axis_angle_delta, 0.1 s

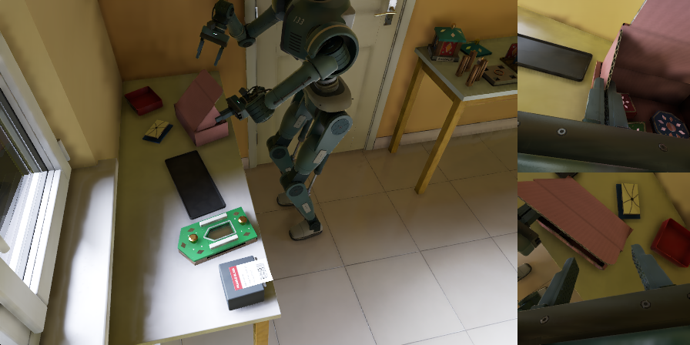R 442 -133 270, 47 32 -82, 85 -42 33, 68. L 444 52 103, 94 26 -20, 27 -96 1, 2. Base. Camera 586 1310 1100, -17 -67 -73, -97 25 0

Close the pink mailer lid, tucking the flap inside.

right position: 0.5 1.7 0.4; rotation: -0.60 0.26 0.75 9.3
left position: 0.0 0.0 -0.1; rotation: -0.56 0.83 0.01 0.6; gripper: 0.0
